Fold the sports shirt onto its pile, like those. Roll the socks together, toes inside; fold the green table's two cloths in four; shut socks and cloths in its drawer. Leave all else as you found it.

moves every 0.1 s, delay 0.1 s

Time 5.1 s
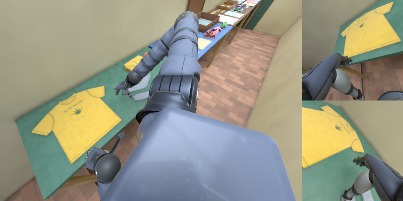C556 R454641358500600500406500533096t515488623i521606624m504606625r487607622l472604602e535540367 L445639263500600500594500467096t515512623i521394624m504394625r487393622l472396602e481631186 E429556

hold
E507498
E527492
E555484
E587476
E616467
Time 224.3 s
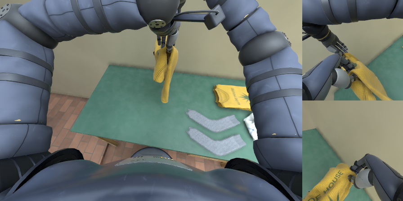C558 R519554378502599484484516598000t516542623i522556626m504555625r487550622l472551610e576539315 L518554341506598521470522407000t516456621i521441625m504441625r487446621l472444609e428528319 E503558

hold
hold
hold
hold
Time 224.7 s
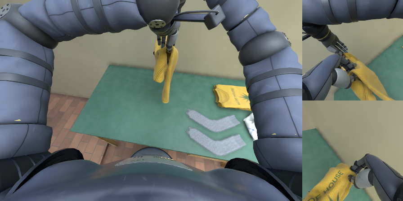C558 R519554378502599484484516598000t516542623i522556626m504555625r487550622l472551610e576539315 L518554341506598521470522407000t516456621i521441625m504441625r487446621l472444609e428528319 E503558

R487503503 L487503503
R474506506 L474506506
R466507507 L466507507
R465507507 L466507507
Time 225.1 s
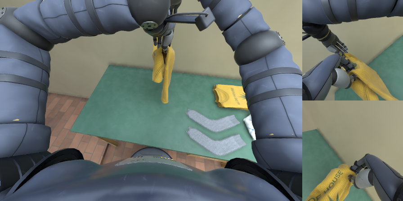C558 R514555380502599484484516598000t516542623i522556626m504555625r487550622l472551610e571539316 L513555343506598521470522407000t516456621i521441625m504441625r487446621l472444609e422530318 E503558

R468507507 L468507507
R471506507 L471507507
R471506507e471493500 L471506507e469507486
R469507507e473488498 L470507507e470506484
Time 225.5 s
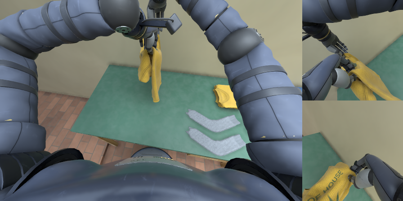C558 R501559382502599484484516597000t516542623i522556626m504555625r487550622l472551610e559538317 L499558346506597521470522407000t516456621i521441625m504441625r487446621l472444609e409535314 E503558

R468507507e471484496 L468507507
R468507507e467485494 L468507507
R469507507e463487492 L468506507
R469507507e456490489 L469507507
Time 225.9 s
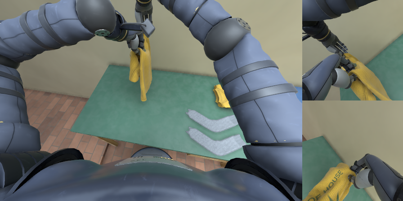C558 R487562386502599484484516597000t516542623i522556626m504555625r487550622l472551610e546532315 L486561349506597521470522407000t516456621i521441625m504441625r487446621l472444609e397538307 E503558

R471505507 L469507507
R481503504 L471506506
L482504503
R501500501 L495501501
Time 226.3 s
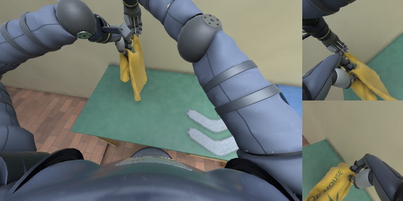C558 R476564388502599484484516597000t516542623i522556626m504555625r487550622l472551610e528530310 L473565352506598521470522407000t516456621i521441625m504441625r487446621l472444609e387542298 E503558

hold
hold
hold
hold
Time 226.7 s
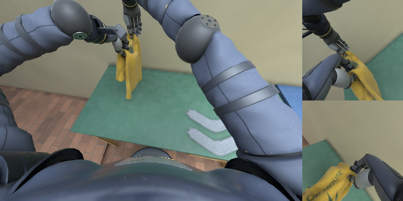C558 R476564388502599484484516598000t516542623i522556626m504555625r487550622l472551610e526530310 L471565352506598521470522407000t516456621i521441625m504441625r487446621l472444609e384543297 E503558

L499499499
R500500499
hold
hold
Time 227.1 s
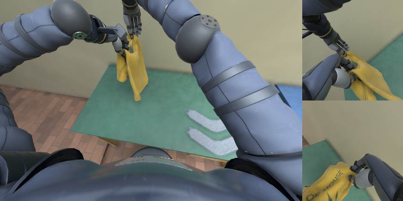C558 R475564388502599485484516598000t516542623i522556626m504555625r487550622l472551610e527530310 L471565352506598521470522407000t516456621i521441625m504441625r487446621l472444609e385542297 E503558

R500499500
hold
hold
hold
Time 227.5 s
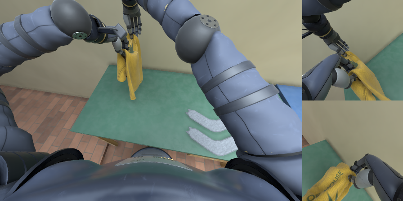C558 R475564388502599484484516598000t516542623i522556626m504555625r487550622l472551610e527530310 L471565352506598521470522407000t516456621i521441625m504441625r487446621l472444609e385542297 E503558

hold
hold
hold
hold
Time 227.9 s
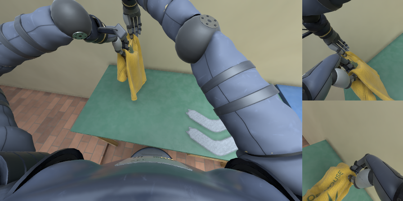C558 R475564388502599484484516598000t516542623i522556626m504555625r487550622l472551610e527530310 L471565352506598521470522407000t516456621i521441625m504441625r487446621l472444609e385542297 E503558

hold
hold
hold
hold
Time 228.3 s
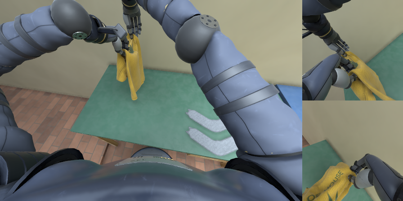C558 R475564388502599485484516598000t516542623i522556626m504555625r487550622l472551610e527530310 L471565352506598521470522407000t516456621i521441625m504441625r487446621l472444609e385542297 E503558

hold
hold
hold
hold
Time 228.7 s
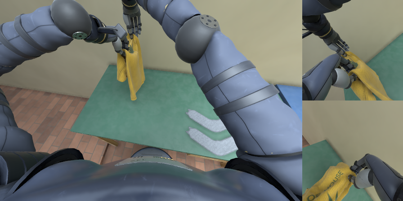C558 R475564388502599484484516598000t516542623i522556626m504555625r487550622l472551610e527530310 L471565352506598521470522407000t516456621i521441625m504441625r487446621l472444609e385542297 E503558

hold
hold
hold
hold
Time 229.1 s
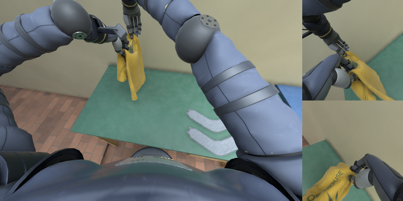C558 R475564388502599484484516598000t516542623i522556626m504555625r487550622l472551610e527530310 L471565352506598521470522407000t516456621i521441625m504441625r487446621l472444609e385542297 E503558

hold
hold
hold
hold
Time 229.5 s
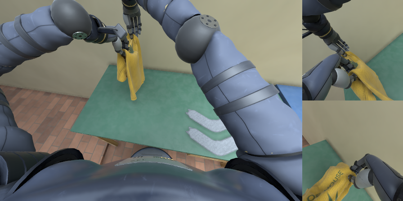C558 R475564388502599484484516598000t516542623i522556626m504555625r487550622l472551610e527530310 L471565352506598521470522407000t516456621i521441625m504441625r487446621l472444609e385542297 E503558

hold
hold
R501501500 L500501500
R501506500 L501506499
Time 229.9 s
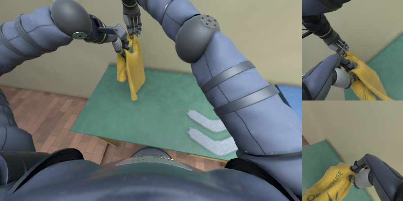C558 R475564388502599484484516598000t516542623i522556626m504555625r487550622l472551610e527530310 L471565352506598521470522407000t516456621i521441625m504441625r487446621l472444609e385542297 E503558

R501512500 L503512499
R502515500500501500500 L504515499500501500500
R502516500 L505515499
R502516500 L504515499
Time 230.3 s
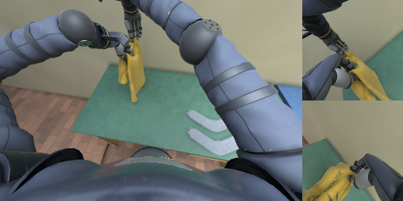C558 R476569388502599485485516598000t516542623i522556626m504555625r487550622l472551610e530533312 L472570352506598521469522407000t516456621i521441625m504441625r487446621l472444609e385545297 E503558

R501515499 L504515498
R501515500500501500500 L504515498
R503515500 L505514499500501500500
R507514499500501500500 L508513499500502500500
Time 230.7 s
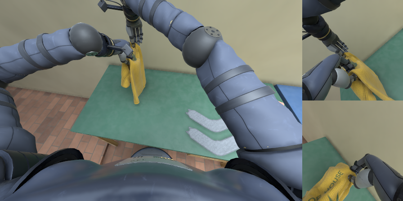C558 R476576388502599485486516598000t516542623i522556626m504555625r487550622l472551610e533537313 L474576351506598521469522408000t516456621i521441625m504441625r487446621l472444609e385548298 E503558

R513512498500502500500 L512512498
R517511498e525504506 L514511498500502500500
R518512498500502500500 L514511498500502500500
R516511498500502500500 L514511498500502500500e507503507
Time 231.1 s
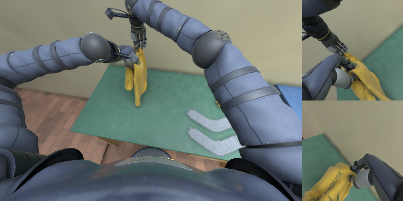C558 R482582388502599485488515598000t516542623i522556626m504555625r487550622l472551610e542540316 L479582351507598521466522408000t516456621i521441625m504441625r487446621l472444609e388550300 E503558

R515511498500502500500 L513511498e509503508
R516511498500502500500 L513512498500502500500e508506507
R517512498499502500500 L513512498500502500500e509507507
R516511499 L514511498500502500500e508504507
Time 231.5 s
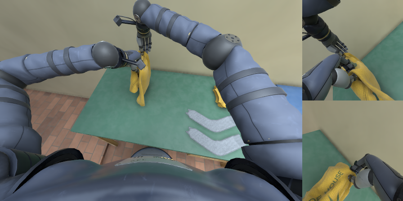C558 R489587387501599485491515598000t516542623i522556626m504555625r487550622l472551610e551542317 L485587350508598521464522409000t516456621i521441625m504441625r487446621l472444609e392553303 E503558

R516512498500502500500 L514511498500502500500
R518513497 L516513498
R521517497 L518517497500501500500
R522518497500501500500 L520519496
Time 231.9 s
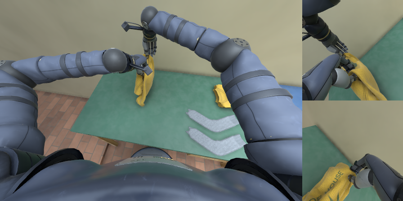C558 R496592386501599485494515599000t516542623i522556626m504555625r487550622l472551610e559545318 L491592349508598520462522410000t516456621i521441625m504441625r487446621l472444609e396555307 E503558

R522518497 L521518497500501500500
R521518497499501500500 L520518496
R521518497e521507496 L520518496501501500500
R521518496500501500500e521507496 L520518497
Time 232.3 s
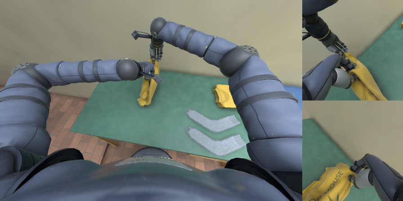C558 R505600385501599484495516599000t516542623i522556626m504555625r487550622l472551610e568550317 L500600348508598520461522411000t516456621i521441625m504441625r487446621l472444609e403560311 E503558

R521518496e520508496 L520518497500501500500
R521518497500501500500e519509495 L520518497
R522518497e517509496 L520518497500502499500
R521518497500501500500e517508495 L520518497
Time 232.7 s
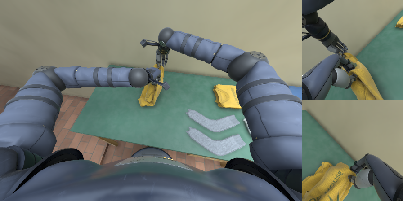C558 R514608383501599484496516599000t516542623i522556626m504555625r487550622l472551610e577553315 L508608347509598520459522411000t516456621i521441625m504441625r487446621l472444609e412566314 E503558

R521518497500502500500 L520517496500501500500
R521518496 L520518496500501500500
R521518497 L519518497
R518517497 L517517497
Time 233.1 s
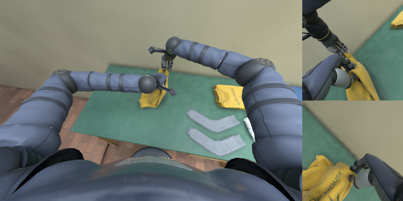C558 R523616382500599484498516599000t516542623i522556626m504555625r487550622l472551610e584557313 L517616346509598520458522412000t516456621i521441625m504441625r487446621l472444609e419571316 E503558

R515517497 L515516497e515508502
R514516497 L513516497
R514516498 L513516497
R514515498 L514516497
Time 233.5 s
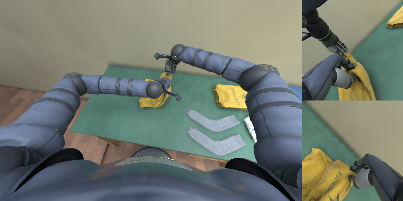C558 R530623381500599484498516599000t516542623i522556626m504555625r487550622l472551610e590561310 L524623345510597520458522412000t516456621i521441625m504441625r487446621l472444609e426575316 E503558

R514516497 L514516497
R514516497 L513516497
R514516498 L514516497
R513516498e507505495 L514516497
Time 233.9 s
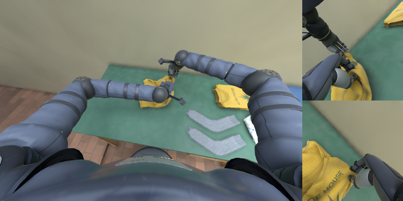C558 R536630380500599484498516599000t516542623i522556626m504555625r487550622l472551610e593564308 L529630344509598520458522412000t516456621i521441625m504441625r487446621l472444609e432580315 E503558

R513516497e507504495 L513515497
R511513498e506503496 L510513498
R509510498 L508510498
R507508499 L508508498
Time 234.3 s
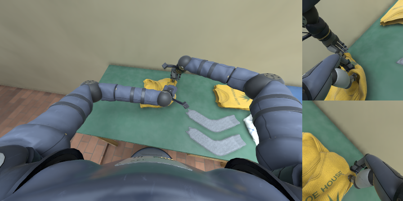C558 R541636379500599484498516599000t516542623i522556626m504555625r487550622l472551610e596566306 L534636343509597520458522412000t516456621i521441625m504441625r487446621l472444609e438584314 E503558

R507509498 L507509498
R507509498 L507509498e508502499
R507508499 L507508499
R507508499 L507508499
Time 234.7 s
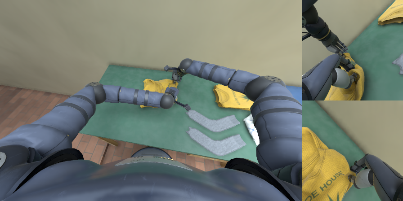C558 R544640378500599484498516599000t516542623i522556626m504555625r487550622l472551610e598568304 L538640342510597520458522412000t516456621i521441625m504441625r487446621l472444609e441586314 E503558

R507508499 L506508499
R504505499 L504505499
hold
L500500499
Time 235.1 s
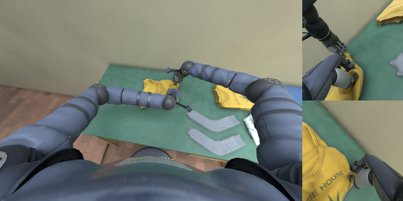C558 R546643378500599484498516599000t516542623i522556626m504555625r487550622l472551610e599569303 L540643342509597520458522412000t516456621i521441625m504441625r487446621l472444609e444588313 E503558

hold
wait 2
R501500501 L501500500
hold
R501500500 L501500500
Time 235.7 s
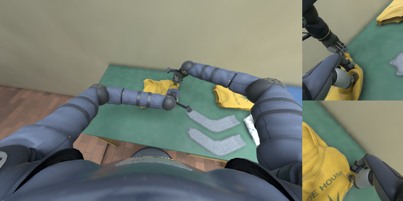C558 R546643378500599484498516599000t516542623i522556626m504555625r487550622l472551610e599569303 L540643342510597520458522412000t516456621i521441625m504441625r487446621l472444609e444588313 E503558

hold
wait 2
R505502499 L505502499
R509504498 L509504498
R512505498 L512505497
